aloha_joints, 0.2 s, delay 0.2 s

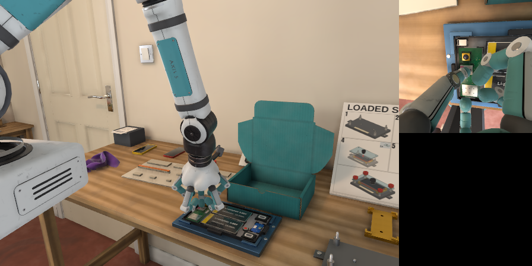R joints 35 40 124 62 15 65, 461 -211 38, 26 10 -96, -90 -33 -28, 20, tips 0 0 147, 25 -8 108, 16 22 108, -16 22 108, -25 -8 108. Torso joints 742. Base. Camera -210 -449 442, 91 32 -27, 32 -95 -4
[0.614, 0.693, 2.158, 1.077, 0.266, 1.131, 0.13, 0.000, 0.000, 0.147, 0.025, -0.008, 0.108, 0.016, 0.022, 0.108, -0.016, 0.022, 0.108, -0.025, -0.008, 0.108, 0.742, 0.000, 0.000, 0.000]

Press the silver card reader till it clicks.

[0.615, 0.726, 2.147, 1.157, 0.256, 1.049, 0.13, 0.000, -0.001, 0.147, 0.026, -0.009, 0.108, 0.016, 0.022, 0.108, -0.016, 0.022, 0.108, -0.025, -0.009, 0.108, 0.742, 0.000, 0.000, 0.000]
